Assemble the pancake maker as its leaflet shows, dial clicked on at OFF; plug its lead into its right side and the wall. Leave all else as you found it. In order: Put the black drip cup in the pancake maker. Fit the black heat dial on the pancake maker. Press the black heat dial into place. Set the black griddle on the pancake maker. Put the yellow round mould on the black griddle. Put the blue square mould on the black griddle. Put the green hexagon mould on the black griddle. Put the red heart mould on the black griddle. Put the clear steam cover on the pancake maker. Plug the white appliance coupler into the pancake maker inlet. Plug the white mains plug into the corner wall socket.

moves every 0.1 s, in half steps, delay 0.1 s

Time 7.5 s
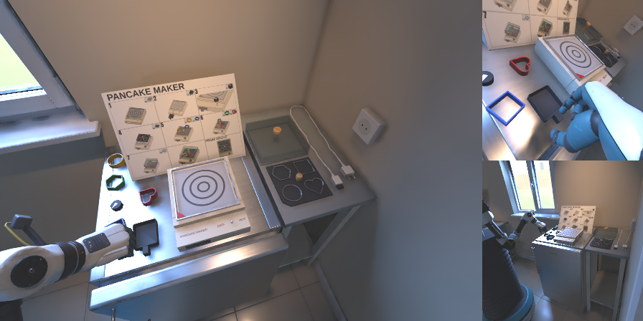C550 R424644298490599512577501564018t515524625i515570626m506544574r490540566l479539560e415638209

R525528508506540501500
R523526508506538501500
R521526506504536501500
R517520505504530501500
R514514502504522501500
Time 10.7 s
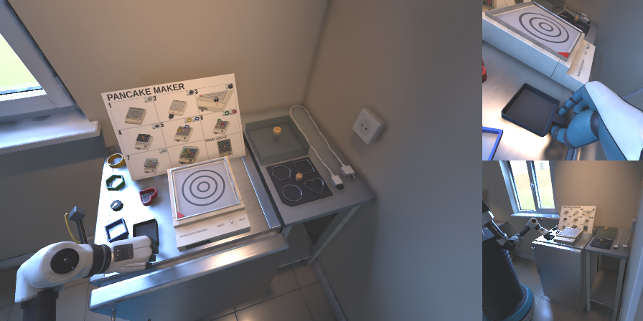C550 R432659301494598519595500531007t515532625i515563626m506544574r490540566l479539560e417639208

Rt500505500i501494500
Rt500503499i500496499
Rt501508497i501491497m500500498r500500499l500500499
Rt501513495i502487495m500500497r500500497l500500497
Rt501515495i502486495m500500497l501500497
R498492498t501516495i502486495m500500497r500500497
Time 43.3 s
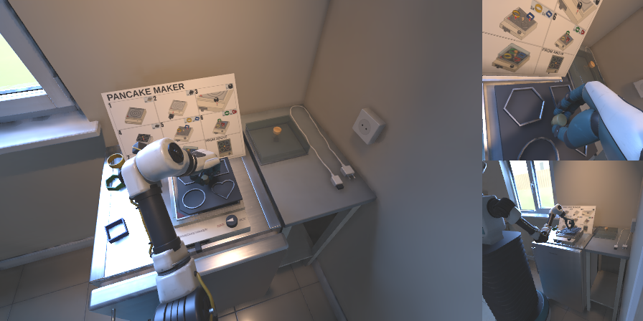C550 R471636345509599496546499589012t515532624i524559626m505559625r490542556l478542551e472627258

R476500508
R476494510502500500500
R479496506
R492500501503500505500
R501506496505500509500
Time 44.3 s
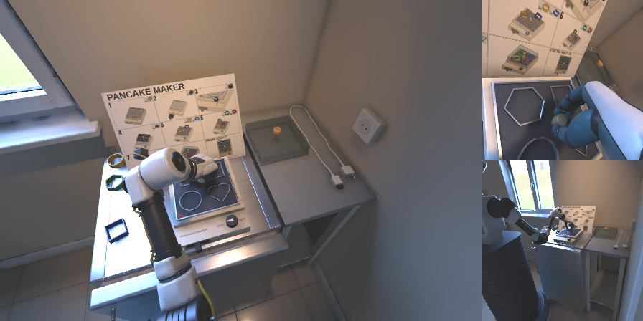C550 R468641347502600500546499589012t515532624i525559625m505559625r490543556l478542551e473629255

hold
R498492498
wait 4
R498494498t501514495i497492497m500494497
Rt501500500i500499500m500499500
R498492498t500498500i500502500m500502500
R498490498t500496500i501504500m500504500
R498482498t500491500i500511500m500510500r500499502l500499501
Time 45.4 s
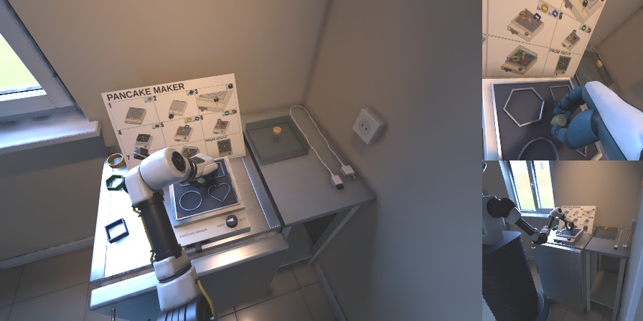C550 R468640347502600501546499589018t515529624i525562625m505562625r490543556l478542551e473629255

R498474498i499510500m501510500r500500504l501498505
R500460500500498500500t500496500m501506500r500499504l500499503
R499450506500496498500i499501500r500497504l501498505
R498450524499486496500r500498504l500500503
R497464540497478495500r500498503
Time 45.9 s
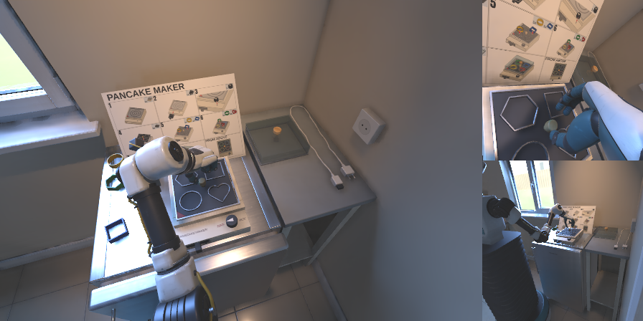C550 R468632349503600501544498590034t515522624i524571626m506571625r490540562l478540556e472626259

R499478540497476495500r500500502l500500502
R498488532498480498500r500500502
R499494516
Rr500501502
Rl501500501
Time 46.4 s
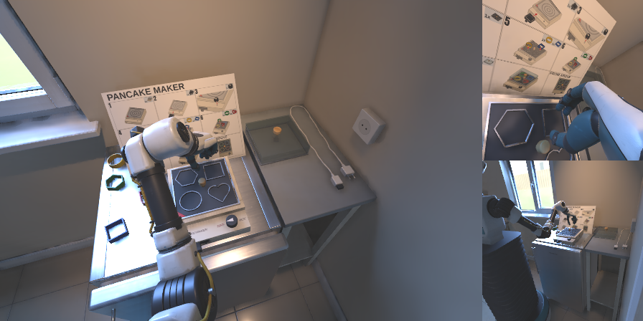C550 R467628357505600499530499595033t515523624i524570626m506571625r490540565l478540559e472621266

R499496496500500498500
R498496498l501499501
hold
hold
B500500504
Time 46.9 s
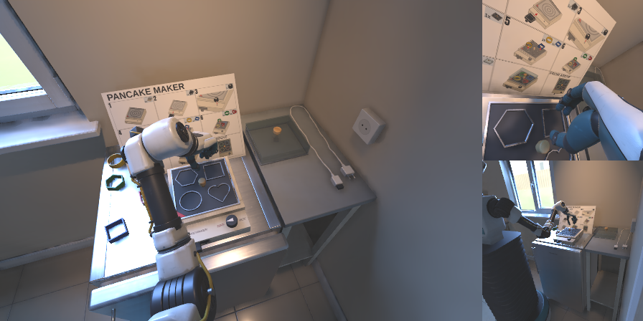C550 R467628357506600499530499595033t515523624i524570626m506571625r490540566l479539560e472621266

B500500515
B500500530
B500500545
B499500557
B499500564
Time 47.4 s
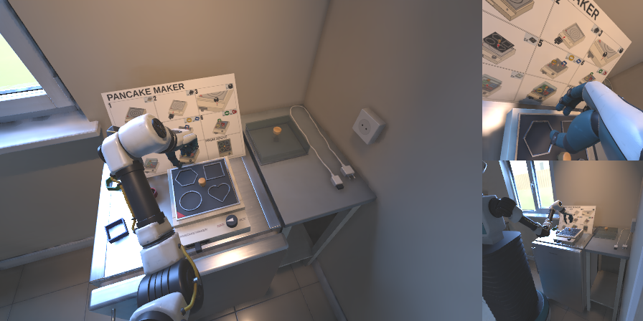C550 R449628360506600500519499598033t515523624i524570626m506571625r490540566l479539560e465621269

B500500569
B500500569
B499500563
B499500555
B500500544
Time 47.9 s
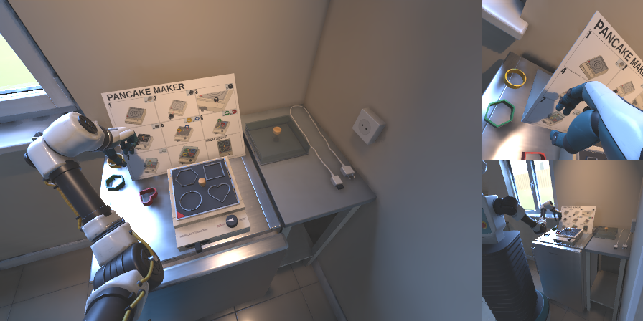C550 R406628360506600501495499600033t515523624i524570626m506571625r490540566l479539560e443621276

B500500529
B500500513
hold
hold
R494500499500492498500t500490500i500511500m500510500 B500500500
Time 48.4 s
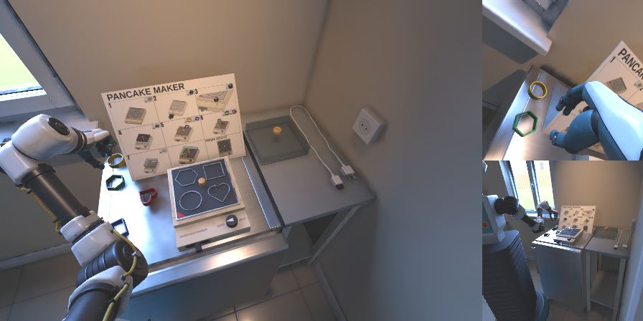C550 R394628358506600502488499599033t515523624i524570626m506571625r490540566l479539560e435621277

R486504502501484496500t500481500i500519500m500519500
R477508506501476496500
R472510507501472496500
R470514509501466494500
R470518511503464494500
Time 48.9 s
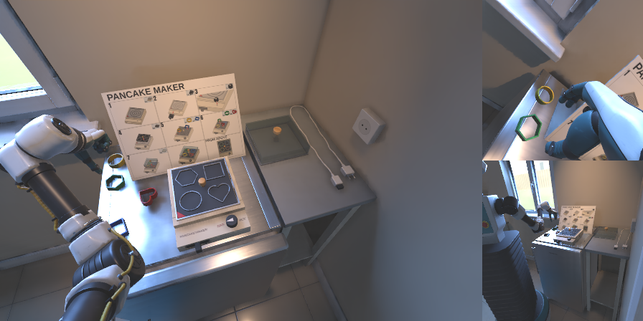C550 R388632360509600503467500594071t515504624i524589626m506590625r490540566l479539560e433620278

R471522517503464496500
R473528526502464498500
R474542546502468498500
R474554565503474496500
R481556572503484496500
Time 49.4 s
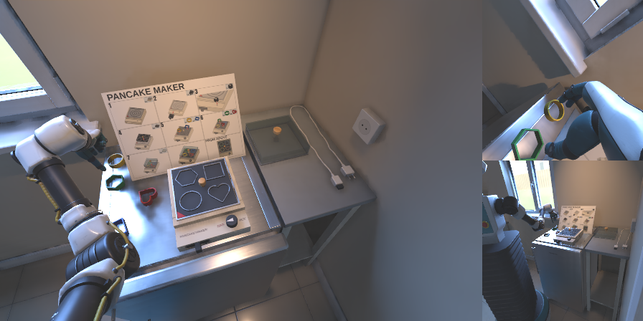C550 R382640369511599507442500582071t515503624i524589626m506590625r490540566l479539560e431617280

R490550567505492497500
R497538552507496497500
R502524537
R503510519504500499500
hold
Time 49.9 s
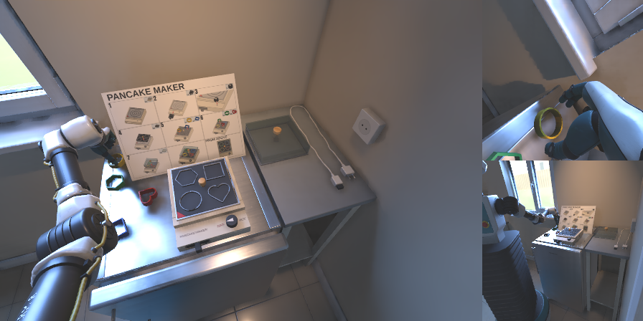C550 R380651384513599511437500578071t515504624i524589626m506590625r490540566l479539560e422603287

hold
hold
hold
hold
R501496494
hold
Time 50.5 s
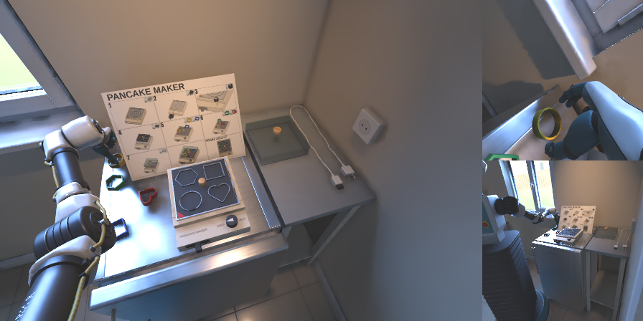C550 R380652384513598511437500578071t515504624i524589626m506590625r490540566l479539560e422603287

hold
hold
R498508498
R498522498
R501530496
R503526496500502498500
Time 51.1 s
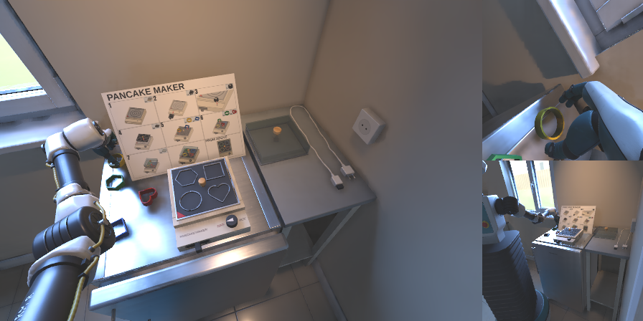C550 R380654384513598511437500578071t515504624i524589626m506590625r490540566l479539560e421603287

R503516496
R501502496500500500500
R501496496
hold
hold
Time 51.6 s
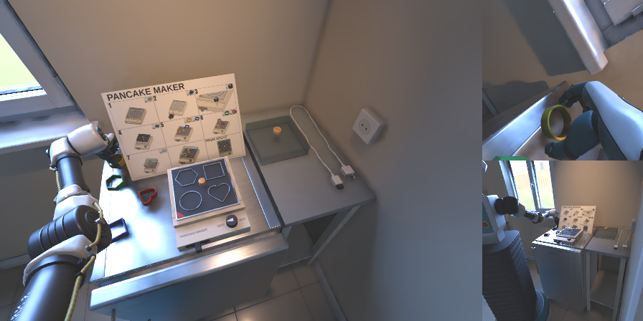C550 R380659384514598511438500578071t515504624i524589626m506590625r490540566l479539560e420602287

Rt500506500i499496500m500495500
hold
Rt500505500i500496500m500495500
Rt500505500i500496500m500495500
Ri500496500m500495500
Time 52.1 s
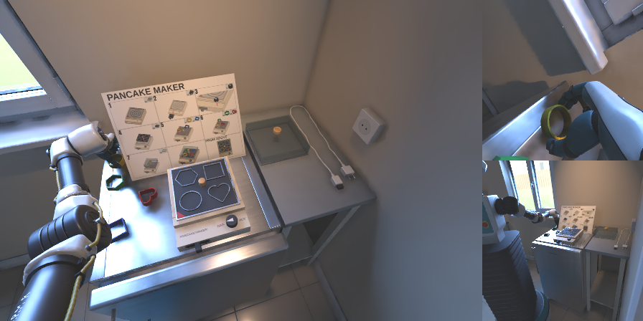C550 R380659384514598511438500578059t515510624i524584626m506584625r490540566l479539560e420602287

Rt500504500i500496500m500495500
Rt500504500i500495500m500495500
Rt500499500i500495500m500500499
Rt500502500i500499500m500499500
Rt500509499i500498499m500496499r500500498l500500498
Rt501515499i500496499m500493499r500500497l500500497
Rt501516498i499494499m500493498r500500497l501500497
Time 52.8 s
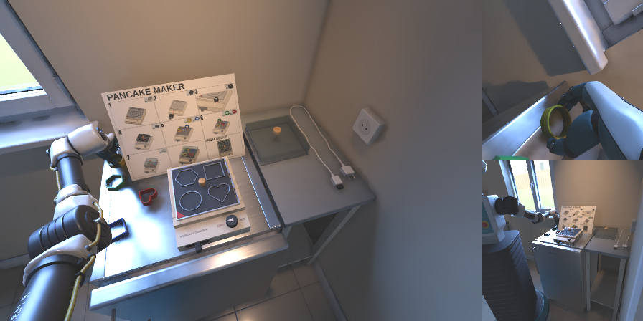C550 R380659384514598511438500578054t515512624i524580626m506580625r490540566l479539559e420602287

R501490496i499492499m500491498r500500497l501501497
R501484496r500500497
R501472494r500500497l500500498
R500458488r500500497l500500498
R501446474498500502500
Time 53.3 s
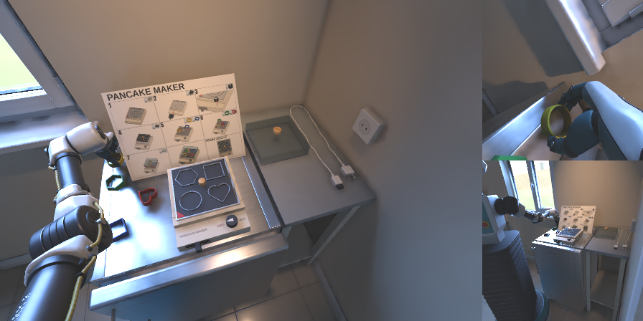C550 R380656384514598511438500578052t515513624i524580625m506579625r490540561l479540555e421603287

R500438453496500501500i499493500r500501497l500501498
R505432436496500501500
R513432425
R528434424498504498500t500515498r500501498l500501499
R543438426500510498500
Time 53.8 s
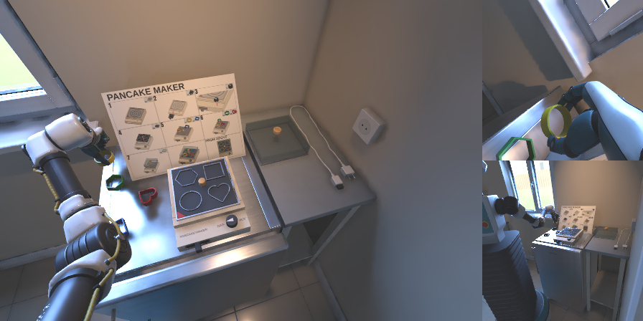C550 R381641372513599509438501578052t515513624i524580626m506579625r490541558l479540552e429613282

R560448435502514498500
R579462445502514500500r499502499l500501499
R585474456500514500500
R585480466498516500500
R571484476498516498500
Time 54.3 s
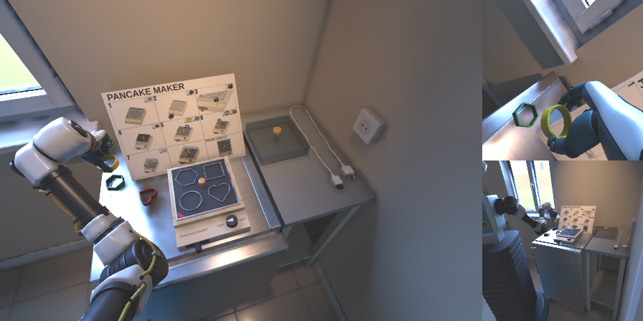C550 R397630357514598510446499584052t515513624i524580626m506579625r490543556l478542551e448622278

R554488481498514498500
R535492488
R516494493498504500500
hold
hold
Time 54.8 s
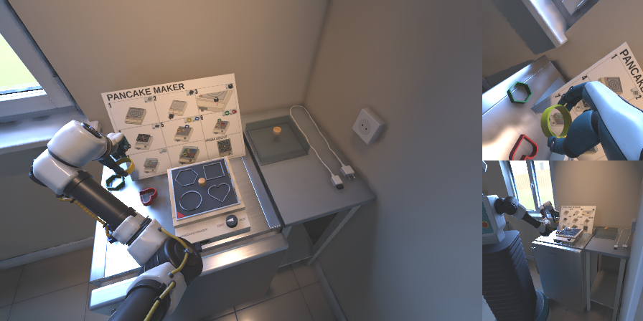C550 R410628353516598508455500589052t515513624i524580626m506579625r490543556l478542551e463621279

hold
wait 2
R500496498
R500496500
hold
hold
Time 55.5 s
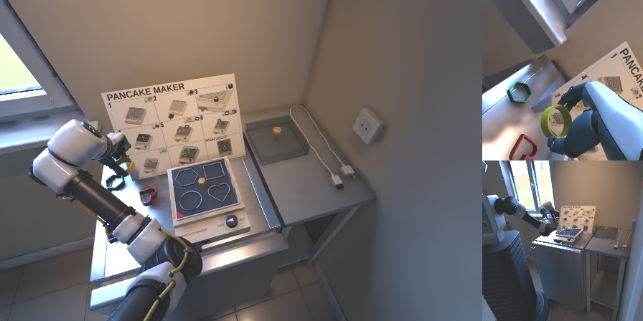C550 R410628353516598507455501589052t515513624i524580626m506579625r490543556l478542551e462621280

hold
B498500495
B493500481
B486500464
B481500451
B479501446
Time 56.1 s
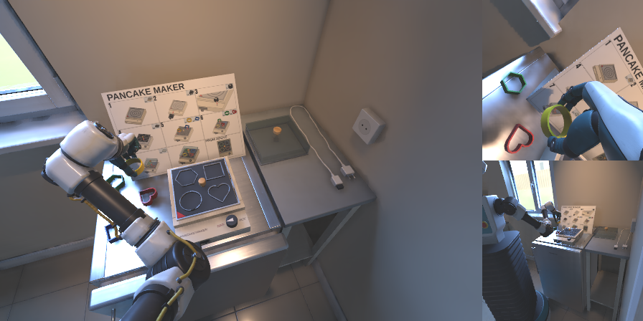C550 R421629353517598506460501592052t515513624i524580626m506579625r490543556l478542551e470620276

B480501450
B485500463
B493500482
hold
hold
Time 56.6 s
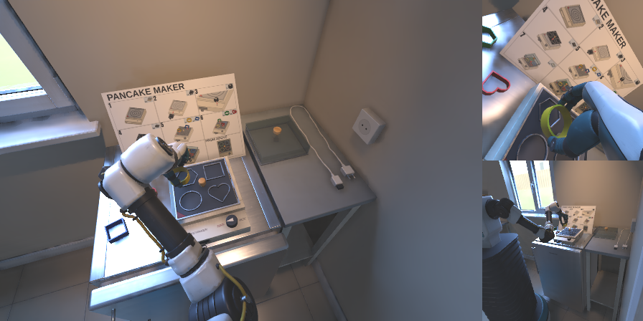C550 R453628344517599504474500597052t515513624i524580626m506579625r490543556l478542551e489621262

hold
hold
hold
hold
Rt502515498
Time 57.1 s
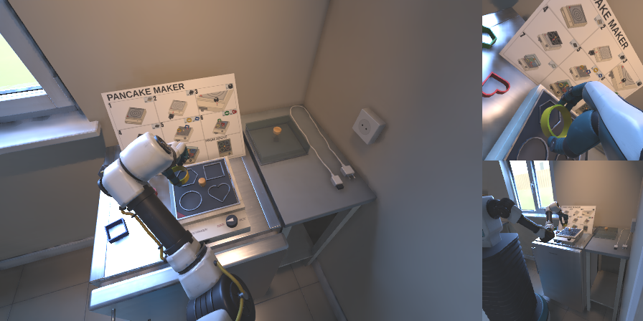C550 R452628345517598504474501597052t515513624i524580626m506579625r490543556l478542551e489620262

hold
hold
hold
R512502480500504500500
R525510460500508502500
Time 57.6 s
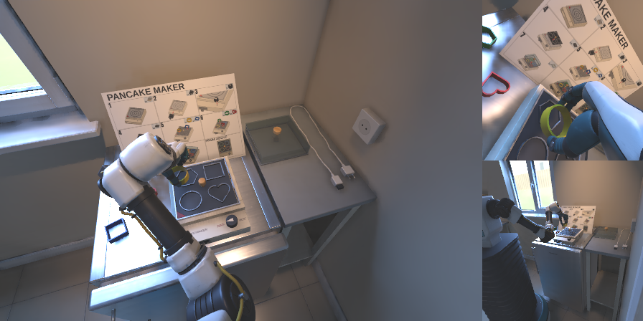C550 R452628345517598504474501597052t516513624i524580626m506579625r490543556l478542551e489620262

R536520443500510502500
R537526441500510502500t500515498
R526534456500506502500
R512536478
R501524492
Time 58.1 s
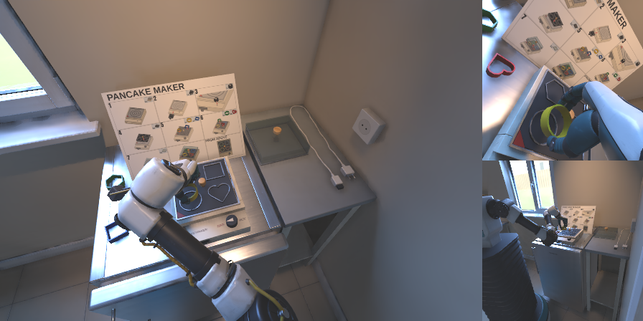C550 R460635334516599503481500598052t516513624i524580626m506579625r490543556l478542551e508617254

hold
hold
hold
hold
R498500500
R498504502
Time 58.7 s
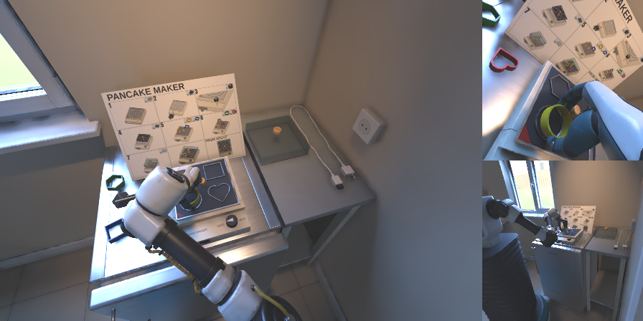C550 R460638333516599502481501598052t516513624i524580626m506579625r490543556l478542551e509618252

R498510502t499515498
R498512500
R498514498
R498512498
hold
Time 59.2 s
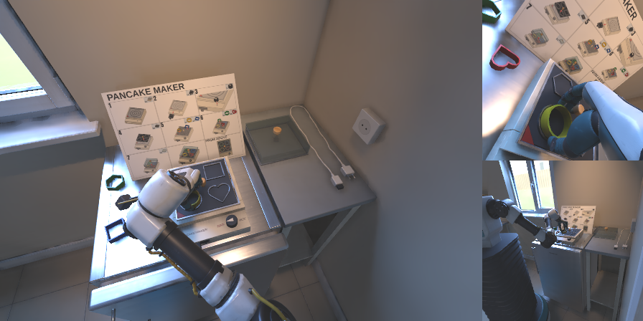C550 R460642333516599502481501598052t515513624i524580626m506579625r490543556l478542551e508619251

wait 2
Rt500508500i500496500m500496500
R498496498t500499500i500499500m500499500
R498494498t500498500i500502500m500502500
R498492498t500496500i500505500m500504500
R498482500t500495500i500507500m500507500r500499502l500499501
R496474499t500496500r501496504l501497503
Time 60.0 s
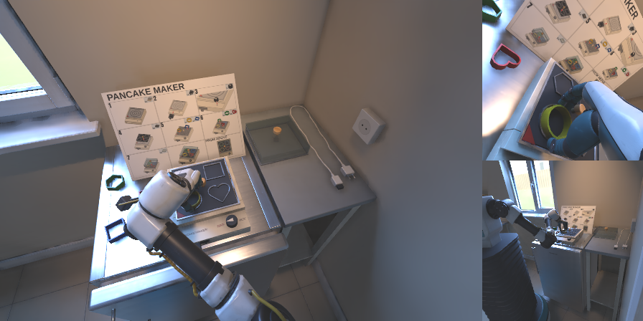C550 R460642333516599502481501598057t515510624i524582626m506582625r490543556l478542551e508620251

R487466496500498502500r500499505l501498506
R473464491499494504500r500499503l501498505
R446478482499490506500r500501504l500500502
R421500474499484506500r500501503l500500502
R404518469499482508500t500501500r500501503
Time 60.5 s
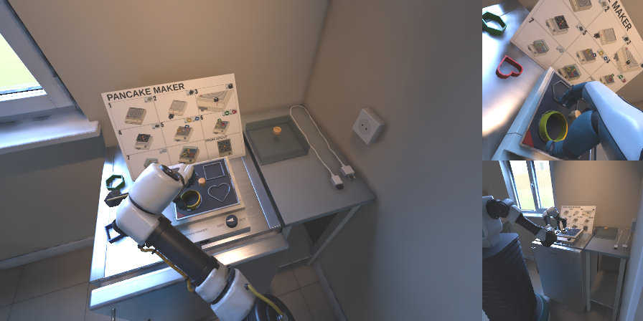C550 R453636331512599503476500597066t515506624i524587626m506587625r490541562l478539556e498624252

R400526468499480508500r500500502
R400530468497480506500l500500502
R402532469497480506500r500499501
R404532469497480508500r500499501l501500501
R406532469499480508500
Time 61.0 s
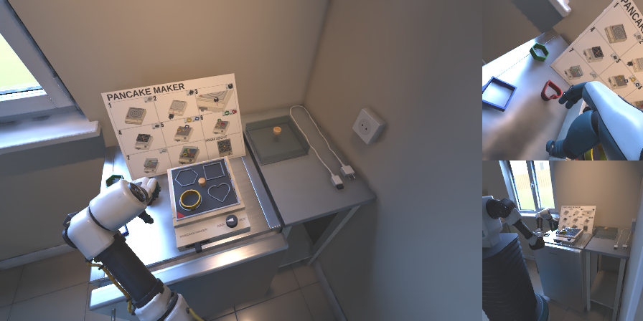C550 R427643323506600502459501591065t515507624i524587626m506587625r490541565l478539559e468636242

R410530470499482506500r500499501
R417528473497484506500
R435520478497486504500
R454514484499490504500
R475506490
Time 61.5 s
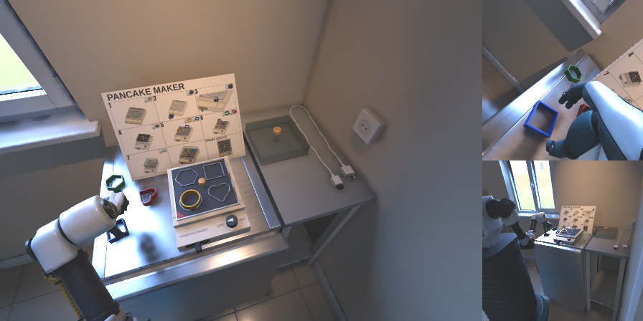C550 R408650317502600500447501585065t515507624i524587626m506587625r490540566l479539559e453637234

R491500494
hold
hold
R498510498t500499500m500501500
R498524498
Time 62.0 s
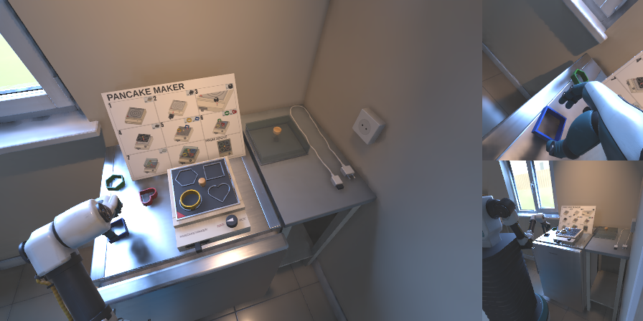C550 R405652316500600500445500584065t515507624i524587626m506587625r490540566l479539559e451637233

R498532498
R500530498500498500500
R500518498
R500504498500500500500
hold
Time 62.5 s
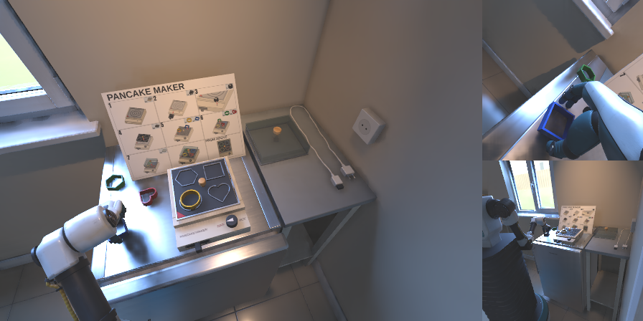C550 R405659317500600500445500583066t515506624i524587626m506588625r490540566l479539559e453638231

hold
Rt500505500i500496500m500495500
hold
Rt500505500i500496500m500495500
Rt500505500i500496500m500495500
Ri500495500m500495500
